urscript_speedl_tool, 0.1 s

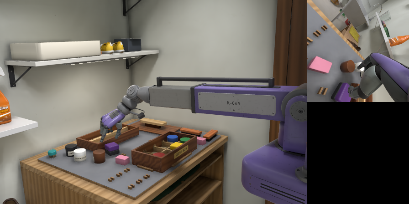R -209 426 1185, -22 92 32, -82 0 -58, 34, tips 15 11 122, 15 84 123, 6 36 87, -9 31 78, -18 32 70. Base. Camera 535, -1 22 98, 100 3 0

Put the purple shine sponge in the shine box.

speedl(in_tool([-0.004, -0.007, 0.003, 0.00, 0.00, 0.00]), a=5)
rq_move(162)
set_thumb([0.000, 0.000, 0.000])
set_index([0.000, 0.000, 0.000])
set_middle([0.000, 0.000, 0.000])
set_ring([0.000, 0.000, 0.000])
set_little([0.000, 0.000, 0.000])
set_base([0.142, -0.118, 0.00])
